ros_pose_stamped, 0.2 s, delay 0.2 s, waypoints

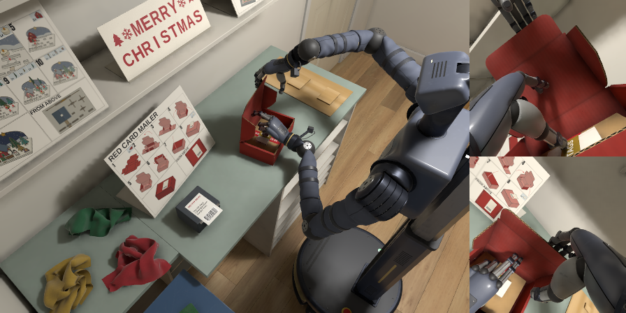R 598 -41 1130, 6 2 -100, 95 31 6, 76, tips 15 3 124, 21 95 125, 4 93 125, -12 91 122, -28 91 108. L 604 -2 956, 87 3 -50, -50 -3 -87, 92, tips 15 6 125, 24 -103 125, 6 -100 125, -10 -40 66, -21 -39 60. Base. Camera 82 852 2033, 37 -48 -79, -79 -61 0
right_pose: {position: {x: 0.5981, y: -0.0413, z: 1.1305}, orientation: {x: 0.587, y: 0.809, z: 0.024, w: 0.018}}
right_gripper: {position: 0.0759}
right_thumb: {thumb_x: 0.0151, thumb_y: 0.0033, thumb_z: 0.1244}
right_index: {index_x: 0.0211, index_y: 0.0951, index_z: 0.1250}
right_middle: {middle_x: 0.0040, middle_y: 0.0933, middle_z: 0.1250}
right_ring: {ring_x: -0.0123, ring_y: 0.0913, ring_z: 0.1217}
right_little: {little_x: -0.0276, little_y: 0.0913, little_z: 0.1085}
left_pose: {position: {x: 0.6037, y: -0.0015, z: 0.9564}, orientation: {x: -0.626, y: 0.597, z: -0.350, w: 0.360}}
left_gripper: {position: 0.0924}
left_thumb: {thumb_x: 0.0148, thumb_y: 0.0062, thumb_z: 0.1247}
left_index: {index_x: 0.0236, index_y: -0.1025, index_z: 0.1254}
left_middle: {middle_x: 0.0061, middle_y: -0.0999, middle_z: 0.1249}
left_ring: {ring_x: -0.0097, ring_y: -0.0400, ring_z: 0.0659}
left_little: {little_x: -0.0214, little_y: -0.0390, little_z: 0.0596}
base: {forward: 0.0000, left: 0.0000, turn_left: 0.000}

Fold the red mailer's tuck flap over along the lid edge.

right_pose: {position: {x: 0.5621, y: -0.0437, z: 1.1005}, orientation: {x: 0.583, y: 0.812, z: 0.023, w: 0.015}}
right_gripper: {position: 0.0604}
right_thumb: {thumb_x: 0.0150, thumb_y: 0.0032, thumb_z: 0.1244}
right_index: {index_x: 0.0209, index_y: 0.0868, index_z: 0.1260}
right_middle: {middle_x: 0.0040, middle_y: 0.0909, middle_z: 0.1249}
right_ring: {ring_x: -0.0131, ring_y: 0.0917, ring_z: 0.1217}
right_little: {little_x: -0.0278, little_y: 0.0929, little_z: 0.1084}
left_pose: {position: {x: 0.6081, y: 0.0019, z: 0.9407}, orientation: {x: -0.632, y: 0.602, z: -0.337, w: 0.353}}
left_gripper: {position: 0.0956}
left_thumb: {thumb_x: 0.0158, thumb_y: 0.0336, thumb_z: 0.1126}
left_index: {index_x: 0.0235, index_y: -0.1018, index_z: 0.1254}
left_middle: {middle_x: 0.0060, middle_y: -0.1043, middle_z: 0.1254}
left_ring: {ring_x: -0.0098, ring_y: -0.0400, ring_z: 0.0656}
left_little: {little_x: -0.0212, little_y: -0.0390, little_z: 0.0596}
base: {forward: -0.0003, left: 0.0000, turn_left: 0.000}
